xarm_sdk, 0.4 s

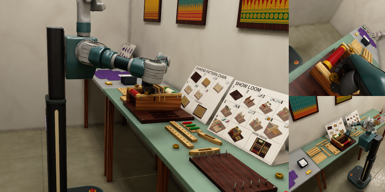R 417 -33 943, 0 0 -100, -25 97 0, 17, tips 13 25 125, 18 70 125, 7 44 69, -10 41 63, -22 40 56. Base. Camera -181 -1612 1348, 33 91 -25, 94 -33 5
arm.set_servo_cartesian([417.0, -32.5, 942.5, -179.8, 0.0, -165.3])
arm.set_gripper_position(153)
arm.move_thumb(13.0, 25.0, 124.6)
arm.move_index(18.0, 70.2, 125.1)
arm.move_middle(6.7, 44.4, 69.1)
arm.move_ring(-9.8, 40.8, 62.7)
arm.move_little(-21.6, 40.2, 56.4)
base.move(0.0, 0.0, 0.0)

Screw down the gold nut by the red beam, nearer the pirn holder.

arm.set_servo_cartesian([417.5, -32.4, 942.4, -179.8, 0.0, -165.3])
arm.set_gripper_position(0)
arm.move_thumb(3.1, 38.2, 123.8)
arm.move_index(28.4, 56.5, 124.2)
arm.move_ring(-9.8, 40.8, 62.8)
arm.move_little(-21.4, 40.2, 56.4)
base.move(0.0, 0.1, 0.0)
